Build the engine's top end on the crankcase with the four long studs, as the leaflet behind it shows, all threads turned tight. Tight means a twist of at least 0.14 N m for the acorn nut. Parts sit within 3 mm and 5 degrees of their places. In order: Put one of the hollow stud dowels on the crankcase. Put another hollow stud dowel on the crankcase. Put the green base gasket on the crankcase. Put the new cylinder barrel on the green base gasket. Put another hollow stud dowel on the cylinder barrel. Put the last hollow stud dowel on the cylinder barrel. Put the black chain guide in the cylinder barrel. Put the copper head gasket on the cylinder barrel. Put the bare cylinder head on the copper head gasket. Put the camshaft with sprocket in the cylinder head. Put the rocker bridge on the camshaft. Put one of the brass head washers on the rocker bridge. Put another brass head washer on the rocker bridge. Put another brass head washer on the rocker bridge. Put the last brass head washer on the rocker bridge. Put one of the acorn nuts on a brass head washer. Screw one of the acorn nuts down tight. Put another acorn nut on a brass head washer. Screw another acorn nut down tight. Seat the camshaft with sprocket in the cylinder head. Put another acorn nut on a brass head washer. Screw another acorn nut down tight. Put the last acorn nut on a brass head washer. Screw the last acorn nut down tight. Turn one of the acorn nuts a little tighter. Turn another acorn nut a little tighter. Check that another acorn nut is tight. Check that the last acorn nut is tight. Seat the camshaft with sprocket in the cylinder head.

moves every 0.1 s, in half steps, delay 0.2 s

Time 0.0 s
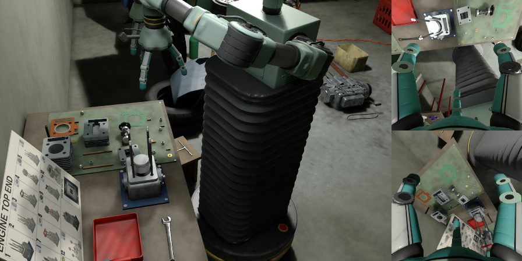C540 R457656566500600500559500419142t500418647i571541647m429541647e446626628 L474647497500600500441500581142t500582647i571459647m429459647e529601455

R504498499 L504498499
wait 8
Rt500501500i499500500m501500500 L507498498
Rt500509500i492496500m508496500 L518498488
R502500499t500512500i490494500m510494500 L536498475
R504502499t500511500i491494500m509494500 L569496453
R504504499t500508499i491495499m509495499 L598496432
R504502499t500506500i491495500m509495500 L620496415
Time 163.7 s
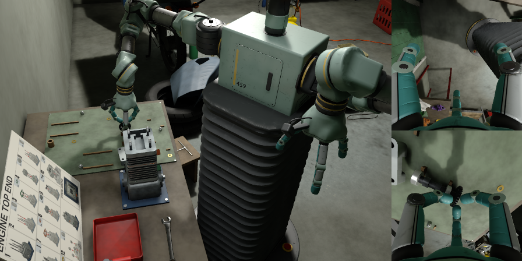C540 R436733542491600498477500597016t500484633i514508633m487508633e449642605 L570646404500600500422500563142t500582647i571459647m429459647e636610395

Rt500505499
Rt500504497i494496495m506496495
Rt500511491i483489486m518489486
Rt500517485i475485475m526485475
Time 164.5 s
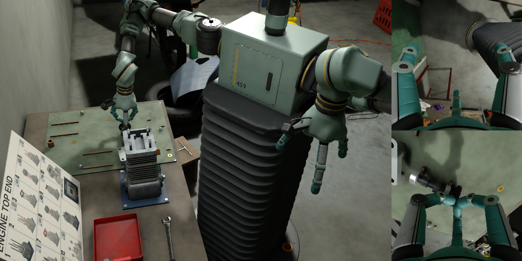C540 R436733542491600498477500597002t500489632i506505630m494505630e449642605 L570646404500600500422500563142t500582647i571459647m429459647e636610395

Rt500521481i477485474
hold
R502490501
R502476501
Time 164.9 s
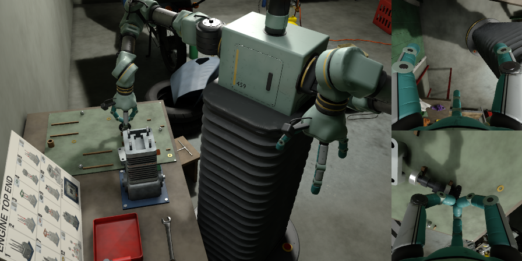C540 R436733542491600498477500597002t500489633i505505631m494505631e449642605 L570646404500600500422500563142t500582647i571459647m429459647e636610395

R502450497
R505418491
R511394478501500498500
R517382464
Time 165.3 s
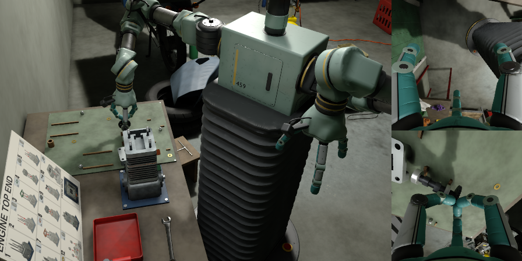C540 R436727542491600498477500597002t500489633i505505631m494505631e450641607 L569646404500600500422500563142t500582647i571459647m429459647e636610395

R522382448500500496500
R525388438
R528394430500500496500
R531398425502500497500
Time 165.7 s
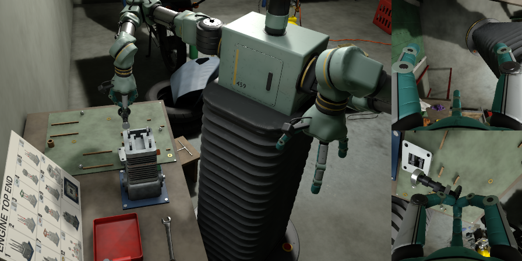C540 R438707535492600499477500597002t500489633i505505631m494505631e449640606 L570646404500600500422500563142t500582647i571459647m429459647e636610395

R532402419502500497500
R535408414502500497500e438462393
R536414409500500496500e443452384
R537418408500500496500e452448378
